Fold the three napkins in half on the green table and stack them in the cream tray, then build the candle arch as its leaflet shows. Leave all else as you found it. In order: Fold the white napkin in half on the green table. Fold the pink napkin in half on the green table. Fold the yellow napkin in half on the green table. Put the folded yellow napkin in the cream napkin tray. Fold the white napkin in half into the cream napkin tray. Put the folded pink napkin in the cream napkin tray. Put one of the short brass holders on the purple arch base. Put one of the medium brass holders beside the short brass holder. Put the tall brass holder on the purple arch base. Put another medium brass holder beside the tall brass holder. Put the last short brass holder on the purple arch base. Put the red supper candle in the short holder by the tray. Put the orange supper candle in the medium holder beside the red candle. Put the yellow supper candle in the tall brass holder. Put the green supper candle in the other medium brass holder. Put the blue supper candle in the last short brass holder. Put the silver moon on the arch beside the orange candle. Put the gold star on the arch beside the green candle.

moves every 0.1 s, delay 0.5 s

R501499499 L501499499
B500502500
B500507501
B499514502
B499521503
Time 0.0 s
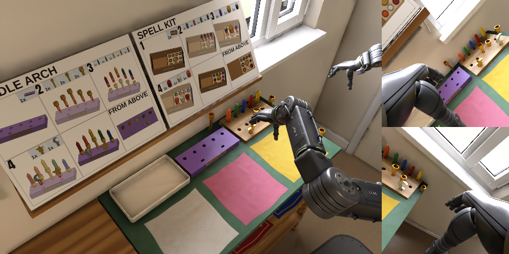C546 R661704513500600500446500584080t513490603i518589604m503590605r489590602l476588586e750660486 L572704443500600500554500416081t513510603i518411604m503410605r489410602l476412586e585658347

R498499497 B498528503
B498534504
B497541505
B497546506
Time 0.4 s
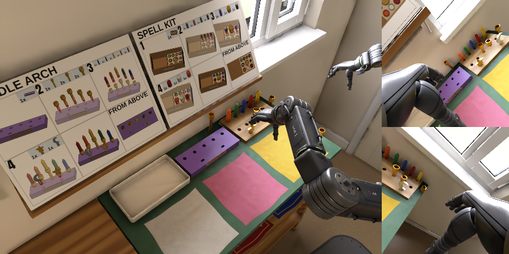C546 R660704512500600500446500584080t513490603i518589604m503590605r489590602l476588586e749660486 L571703442500600500554500416081t513510603i518411604m503410605r489410602l476412586e584658346

B497552507
B497556507
B497561508
B496564508
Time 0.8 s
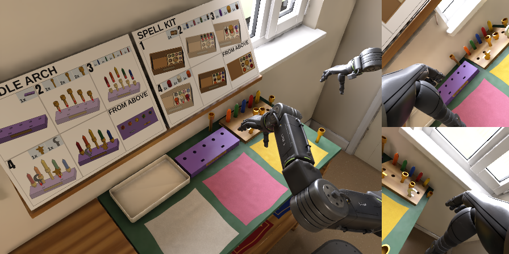C546 R648704504500600500445500584080t513490603i518589604m503590605r489590602l476588586e739660480 L560704433500600500555500416081t513510603i518411604m503410605r489410602l476412586e576658338

B496567509
B496569509
B496571509
B495572509
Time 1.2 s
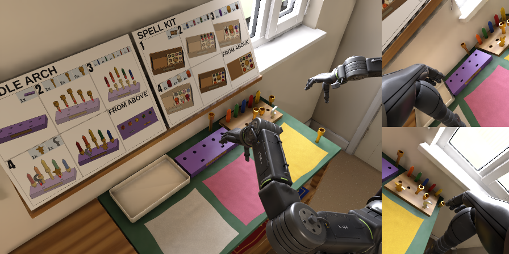C546 R628704490500600500444500583080t513490603i518589604m503590605r489590602l476588586e720660468 L541704417500600500557500418081t513510603i518411604m503410605r489410602l476412586e559658324

B495571509
B496570509
B496569509
B496568508
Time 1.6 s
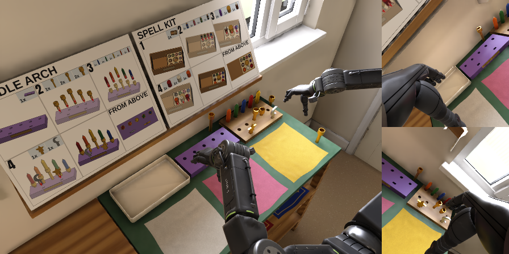C546 R598704468500600500441500581080t513490603i518589604m503590605r489590602l476588586e689660448 L513704393500600500559500419081t513510603i518411604m503410605r489410602l476412586e533658298

B496564508
B496561508
B496556508
B497552506
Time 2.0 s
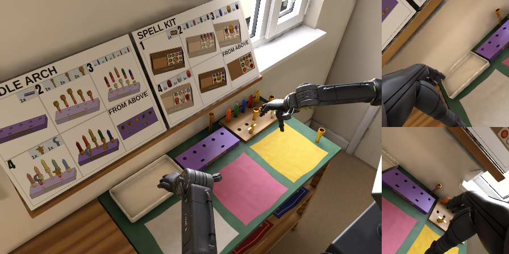C546 R572704448500600500439500579080t513490603i518589604m503590605r489590602l476588586e663660430 L489704370500600500561500421081t513510603i518411604m503410605r489410602l476412586e511658276

B498546506
B498541505
B498534504
B498528503
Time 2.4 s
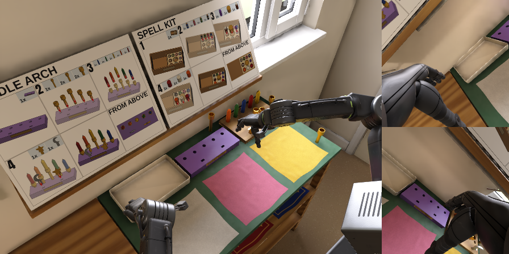C546 R552704431500600500438500578080t513490603i518589604m503590605r489590602l476588586e646660417 L470704352500600500563500422081t513510603i518411604m503410605r489410602l476412586e497658261

B499521503
B499514502
B500507501
hold
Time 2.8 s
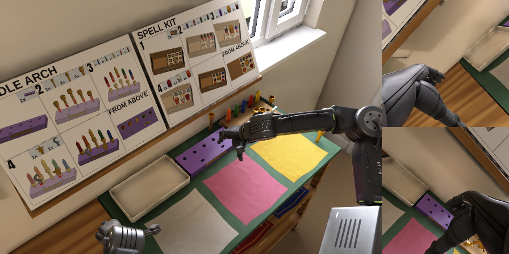C546 R534704417500600500436500577080t513490603i518589604m503590605r489590602l476588586e626660402 L454704336500600500564500423081t513510603i518411604m503410605r489410602l476412586e480658243

hold
hold
hold
hold
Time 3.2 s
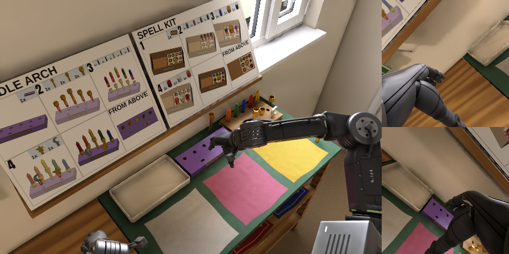C546 R529704412500600500436500577080t513490603i518589604m503590605r489590602l476588586e621660398 L450704331500600500564500424081t513510603i518411604m503410605r489410602l476412586e476657238

hold
hold
hold
L500499498
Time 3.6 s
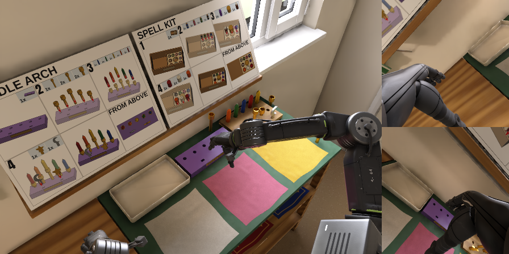C546 R529704413500600500436500577080t513490603i518589604m503590605r489590602l476588586e621660398 L450704331500600500564500424081t513510603i518411604m503410605r489410602l476412586e476658238

L495499494501497500500
L488500486502494499500
L479502477504490498500e502510483
L471505467506486496500e503516475
L465509459507483495500e503522470
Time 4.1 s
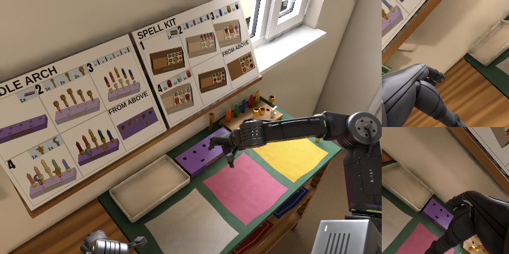C546 R529704412500600500436500577080t513490603i518589604m503590605r489590602l476588586e621660398 L450704331500600500564500424081t513510603i518411604m503410605r489410602l476412586e476658238

L463516454509480493500e502531467
L463527452510479490500e501540467
L467539456511479488500e500549470
L475551466511481485500e497559477
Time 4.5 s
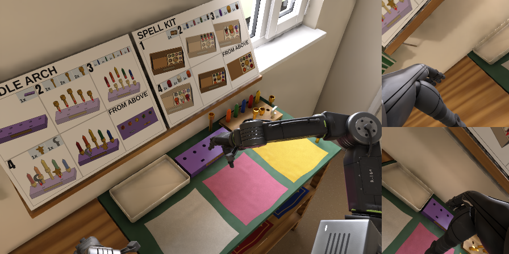C546 R529704412500600500436500577080t513490603i518589604m503590605r489590602l476588586e621660398 L444704325502600504571501430081t513510603i518411604m503410605r489410602l476412586e476661233

L485561482511483483500e493566488
L497569503510488481500
L511572527509493481500e484570517
L524570551507499482500e481568532
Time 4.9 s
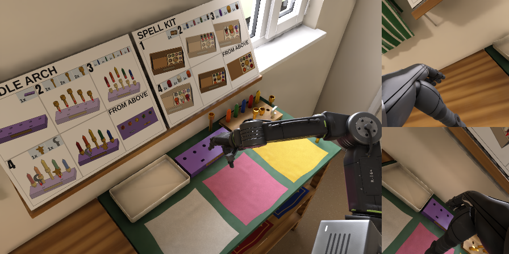C546 R529704412500600500436500577080t513490603i518589604m503590605r489590602l476588586e621660398 L433710312509598515584500446081t513510603i518411604m503410605r489410602l476412586e477670224

L538560573505505484500e477562551
L550548589502511488500e476549565
L560535598500515494500e476532577
L566522599497518500500e479516583
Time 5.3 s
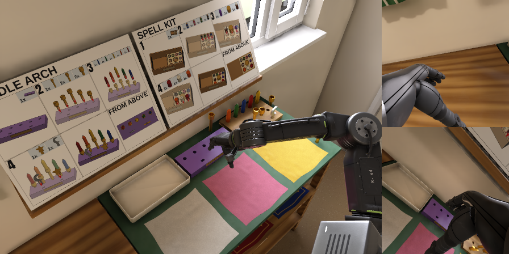C546 R529704412500600500436500577080t513490603i518589604m503590605r489590602l476588586e621660398 L428730307524592530591489461081t513510603i518411604m503410605r489410602l476412586e475690218

L568510593495519506500e483500585
L566501584494520512500e488486585
L559495572493519517500e493471580
L550492559493517520500e499464574
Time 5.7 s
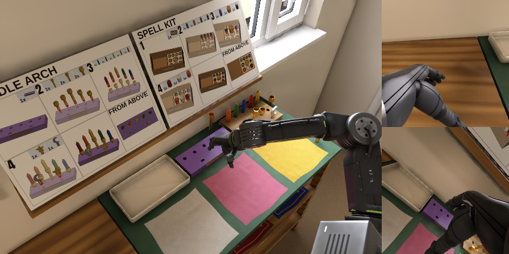C546 R529704412500600500436500577080t513490603i518589604m503590605r489590602l476588586e621660398 L440750331543584533586474455081t513510603i518411604m503410605r489410602l476412586e468711231

L538489547493514523500e504459564
L528487536494512523500e508458555
L518487528495510523500e511458545
L510487520496507520500e512461537
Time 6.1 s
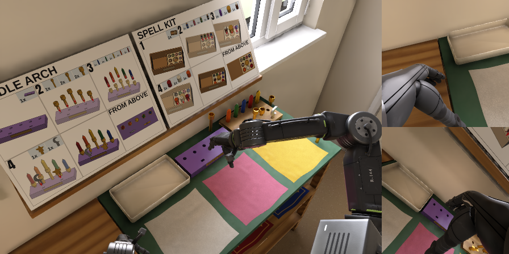C546 R529704412500600500436500577080t513490603i518589604m503590605r489590602l476588586e621659398 L464755364541590516574477437081t513510603i518411604m503410605r489410602l476412586e462712266

L505488515497505517500e511468527
L502490509498503513500e509478519
L501493505499502509500e506487512
hold
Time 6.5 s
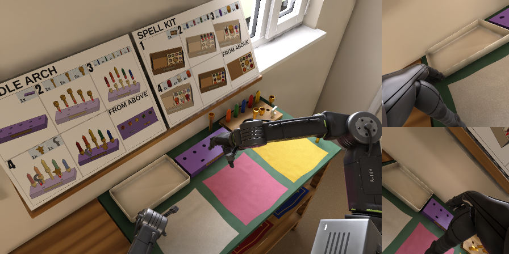C546 R529704412500600500436500577080t513490603i518589604m503590605r489590602l476588586e621659398 L474752377521598505569488428081t513510603i518411604m503410605r489410602l476412586e463701282

L500498500
hold
hold
hold
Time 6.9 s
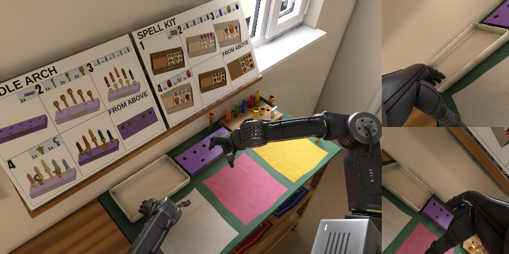C546 R529704412500600500436500577080t513490603i518589604m503590605r489590602l476588586e621660398 L475749382503600501566499425081t513510603i518411604m503410605r489410602l476412586e466690292

hold
hold
L501499498
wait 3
R497507499r500498500l500499501 L500502499r500503500l500502501
R494514499t500507502i500496501m500498500r500496500l500498501 L500504500t500492502i500504501m500502500r500505500l500503502
R491521499t500502501i500498501r500498500l500499501 L500506500t500498501i500502501r500502500l500501500
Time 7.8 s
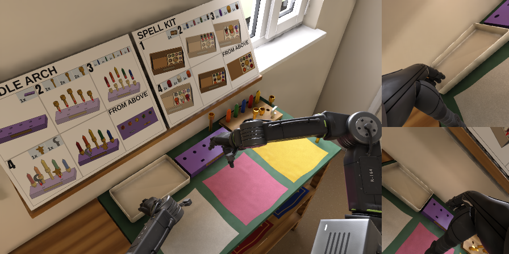C546 R529704412500600500436500577080t513490603i518589604m503590605r489590602l476588586e621659398 L475748382500600500565500424081t513510603i518411604m503410605r489410602l476412586e467688293

R490523499t500507502i500496501m500497500r500497500l500497501 L500507501t500496501i500506501m500505500r500505500l500502501
R489524499t500520503i500489503m500492501 L499507500t500497500m500505500l500503502
R489525499t500503500i500496500m500496500r500496500 L499508500t500495500i500505500m500505500r500505500l500504502
R489526499t500498500i500501500m500501500l499500500 L499508500t500496500i500504500m500505500r500504500
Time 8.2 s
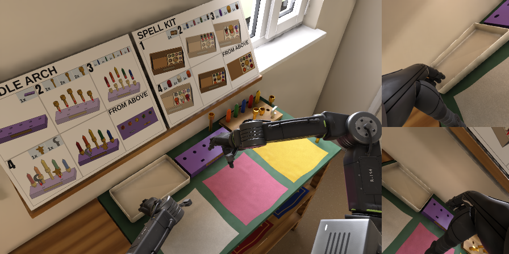C546 R529705412500600500436500577080t513490603i518589604m503590605r489589602l476587586e621660398 L475748382500600500565500424081t513510603i518411604m503411605r490412602l476413586e467688293

R488528499t500506500i500497500m500499500r500496500l500499500 L500508501t500495501i500502500m500502500r500505500l500504502
R488529499t500499499i500503499m500496500r500497500e483510503 L500508501500501500500t500480501i500509501m500506500r500504500
R487531499i500500499r500495500l500498501e481509502 L500509501t500497500i500503500r500504500l500503501
R486531499t500496498m500496499 L499510501t500502499i500502499m500505500r500505500l500504501
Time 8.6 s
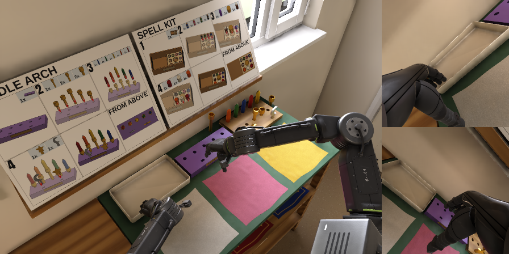C546 R525713413500600500436500577065t513504607i518580607m503583606r490585602l477582589e617662399 L474751382500600500565500424074t513504605i518418606m503416605r490417602l477418589e467690293

R486532499500499500500t500500499i500496499m500496500r500495500l499498501 L499510501t500505499i500500499m500505500r500505500l500504501
R486533499t500503499i500498499m500495500 L499510501t500500499i500503500m500505500r500505500l500505501
R486534499t500505500i500497499m500495500r500495500l500496501 L500510501t500496499i500505500m500505500r500505500l500506500
R486533499t500505500i500496500m500495500 L500510500t500496500i500505500m500505500r500505500
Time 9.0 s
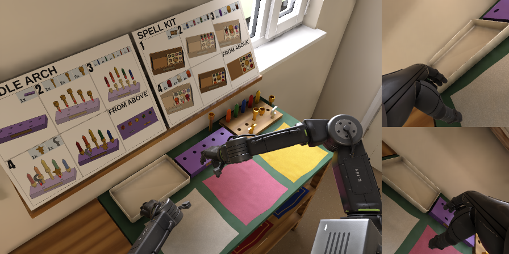C546 R520724413500600500436500577066t513502605i518581606m503580606r490580602l477578591e610666401 L474754383500600500565500424053t513490606i518426606m503423605r490423602l477422591e467692294

R486533499t500506500i500494500m500495500r500495500l500496500 L500510500t500495500i500504500m500505500r500504500l500503500
R486532499501500501500t500504500i500494500m500496500r500497500 L500510499t500495500i500505500m500504500
R488532499t500504500i500495500m500496500r500497500l500498500e481518500 L500510500t500499500i500501500m500501500
R490531500t500507500i500496500l500499500e483516499 L500509500t500487498i500507499m500504499
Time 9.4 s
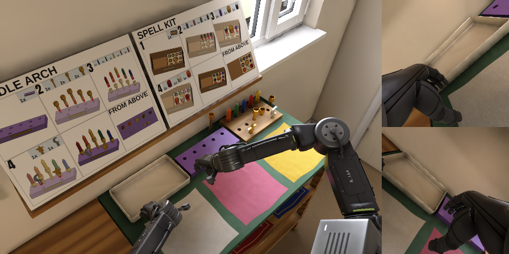C546 R515735413501600500435501576059t513504604i518577605m503575605r490574602l477575592e604671402 L473758384500600500565500424053t513494604i518428605m504429605r490430602l477429592e467694295

R492531500t501517498i500492500m500495499r500498500l500498500e485516499 L500509500t500498500i500501500m500501500e502503505
R495530500t500502500i500498500m500499500 L500509499t500492500i500505500m500503500
R497528500t500496500m500499500r500498500 L501508499t500504501i500498501m500499501
R499527500i500501500 L501508499i500498500m500499500
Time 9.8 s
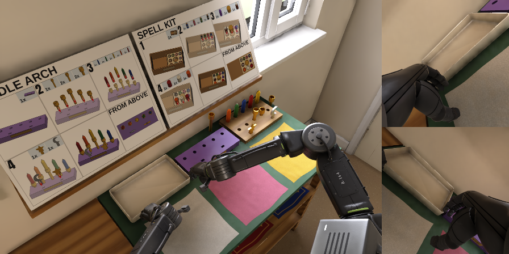C546 R511745413501600500435500576049t513509604i518571605m503570605r490570602l477571592e599676402 L473761384500600500565500424043t513489604i518433605m504433605r490433602l477432592e467695295

R499526500t500497500m500499500l500499500 L501507499
R499526500r500499500 L501507500
R499524500 L501506500
R500517500
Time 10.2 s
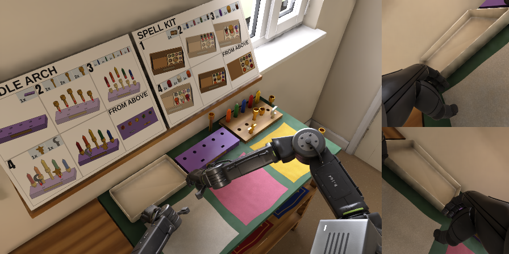C546 R508756413500600500435500576035t513518604i518565605m504567605r490568602l477569592e594681402 L473764384500600500565500424034t513482604i517437605m504436605r490434602l477432592e468697296

L501502499
hold
hold
hold
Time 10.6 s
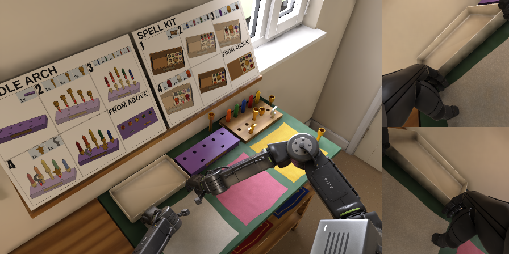C546 R507766413500600500435500576040t513513604i518566605m504566605r490566602l477568592e591688402 L473767384500600500565500424040t513486605i518434605m504434605r490434602l477432592e468698297

hold
hold
R501499499
R501498498
hold
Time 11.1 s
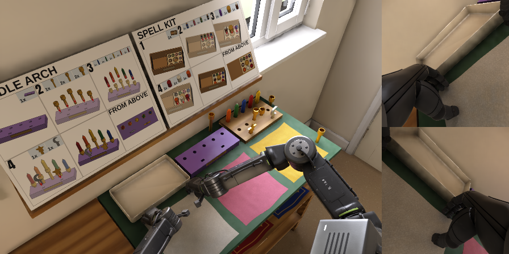C546 R507768413500600500435500576040t513513604i518566605m504566605r490566602l477568592e591690402 L473768384500600500565500424040t513486605i518434605m504434605r490434602l477432592e468699297

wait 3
R501501500 L500500499
R501502500 L500502499
R501503499 L500503499
R501503499 L501503499
R501503499 L501503499
R501504499 L501502499
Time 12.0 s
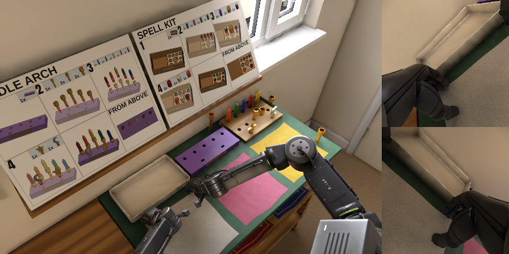C546 R507768413500600500435500576040t513513604i518566605m504566605r490566602l477568592e591690402 L473768384500600500565500424040t513486605i518434605m504434605r490434602l477432592e468699297

R501504499 L501502500
R500504499
R500503500
R501503499 L501500499
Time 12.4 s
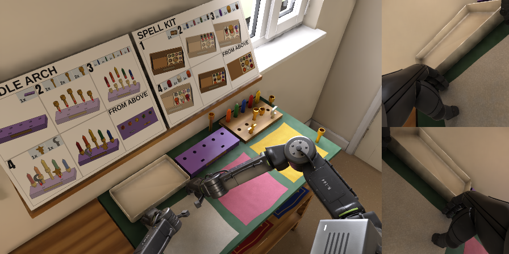C546 R508769413500600500435500576040t513513604i518566605m504566605r490566602l477568592e591691402 L473769384500600500565500424040t513486605i518434605m504434605r490434602l477432592e468700297

R501503499 L500501499
L500502499
L500503499
hold
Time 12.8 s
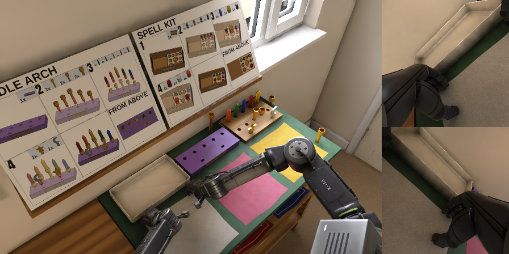C546 R507770413500600500435500576040t513513604i518566605m504566605r490566602l477568592e590691402 L473770384500600500565500424040t513486605i518434605m504434605r490434602l477432592e468700297

Rt500500501
Rm500500501 L501502500499500500500
hold
hold
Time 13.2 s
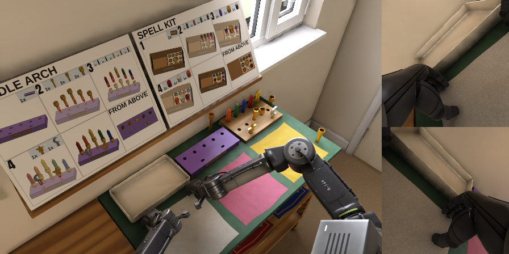C546 R507771413500600501435499576040t513513604i518566605m503566605r490566602l477568592e590692402 L473770384500600500565500424040t513486605i518434605m504434605r490434602l477432592e468700297

Lt500501499
hold
Rt500504500i500498500m500499500r500496500l500496500 Lt500496499i500502500r500505500l500504500
Rt501512498i500494499m500496499r500494500l500494500 Lt501485498i500507499m500503500r500506500l500505500
R501502500t502520496i500490499m500494499 L500502499t502476495i500512498m500506499
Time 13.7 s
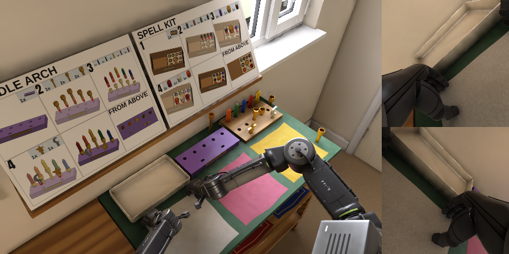C546 R507771413500600500435500576040t513513605i517566605m503566605r490566602l477568592e590692402 L473771384500600500565500424040t513486605i517434605m503434605r490434602l477432592e468700297

R501502500t502522495i500491499m500493499r500496500l500497500 Lt500503501i500501500m500501500r500498500l500499500
Rt502524493i500489498m500492499r500496500l500496500 Lt499506502i500498501r500502500l500502500
R502502499t499488503i500504501m500500501r500502500l500502500 L501502498t499512502m500503501r500499500l501500500
Rt498484504i500505501m500500501r500501500l500501500 Lt500504501i500499501r500502500l500502500
R501502499 Lm500504501
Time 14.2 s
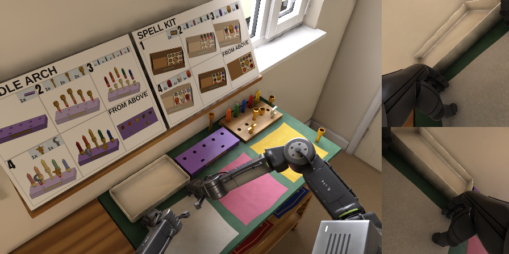C546 R507771413500600500435500576035t512515605i517562605m503564605r490562602l477563592e590692402 L473771384500600500565500424029t513478603i517437605m503435605r490438602l477436592e468701298

Rt499493501i500504501m500500501 Lt500497500i500501500m500501500r500504500l500503500
R501503500t500494501i500503501 Lt501485497i500506499m500504499r500504500l500504500
Rt500494501 Lt502476492i500511497m500507498
Rt500494501 Lt502480493i500511497r500502500
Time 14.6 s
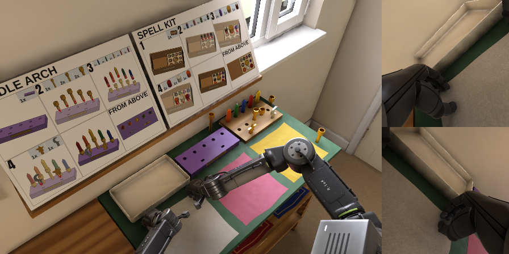C546 R507771413500600501435499576015t513529603i518555604m503560605r490560602l476562592e590692402 L473771384500600500565500424030t513480604i517440605m503436605r490439602l477437592e468701297

Rt500501500i500500501m500499500r500495500l500495500 Lt502486494i500513497m500506499r500503500l500503500
R501500500500500500500t501508498i500496499m500498499r500494500l500494500 L501500500500500500500t498518506i500494502m500501502r500499500l500499500
Rt501516496i500492498m500496499l501494500
Rt501517495i500491498m500495499r500497500 Lm500501502
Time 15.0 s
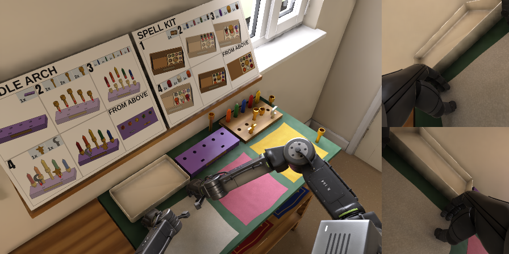C546 R507771413500600501435499576024t513522604i517558605m503559605r490560602l476562592e590692402 L473771384500600500565500424021t513473603i517442605m503437605r490443602l477441592e468701297

Ri500493498m500496499r500498500l500498500 Li500495501
Rt501506498i500495499m500496499r500497500l500497500 L501501499t500504501i500496501
Rt499484505i500506502m500502501r500499500l500499500 Lt500504501
R500499499t499484505m500502502r500503500l500503500 Lt500501501m500501501r500501500l500501500
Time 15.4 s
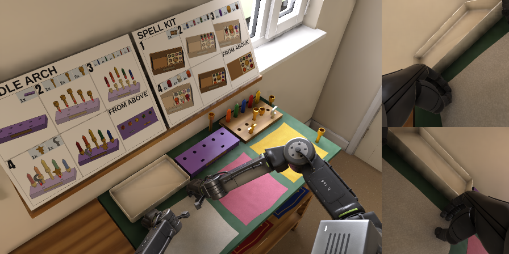C546 R507771413500600501435499576018t513526603i517556605m503558604r490555602l476557592e590692402 L473771384500600500565500424010t514467602i517448604m503442604r490444602l476442592e468701297

R500500499t499487504i500505502r500503500 Lt500498500i500501500m500501500r500505500l500505500
R500502499i500503501 Lt501487497i500506499m500504499r500506500l500506500
R500503500i500502501 Lt502478493i500512497m501507498r500505500l501505500
L501503499t502480493i500511497r500503500
